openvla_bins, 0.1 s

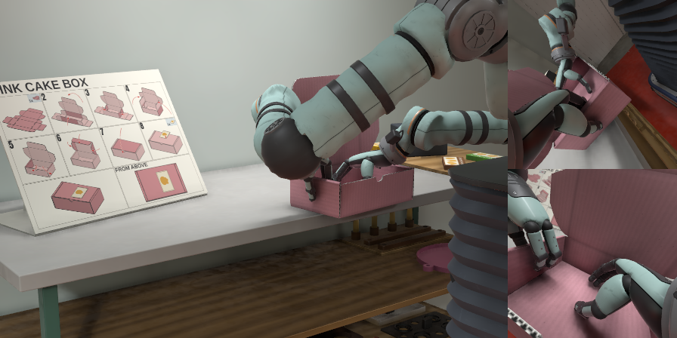R 190 53 1601, -40 91 -11, -68 -22 70, 40, tips 15 15 104, 18 69 105, 4 68 104. L 116 51 1520, -4 96 26, -76 14 -63, 8, tips 14 -37 104, 18 -57 104, 4 -58 104. Base. Camera 385, -2 -98 -20

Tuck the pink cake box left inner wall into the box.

128 128 128 128 128 128 146 128 128 128 128 128 128 128 128 128 128 128 128 128 128 128 30 128 129 128 128 127 128 128 127 128 128 128 128
